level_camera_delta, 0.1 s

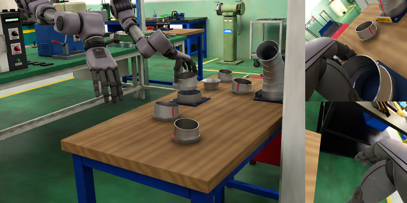R -138 270 1049, 0 100 0, 42 0 -91, 96, tips 15 -12 123, 26 105 124, 5 106 125, -16 106 122, -40 102 103. L 129 361 1640, 10 99 10, -80 14 -58, 96, tips 15 8 124, 26 -106 124, 5 -107 125, -16 -102 122, -39 -99 105. Base. Camera 485, -1 28 96, 100 5 0

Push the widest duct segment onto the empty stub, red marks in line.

R501500500 L516509516501473494488t501471501i499518504m500513502r500504501l500500500 B500500500
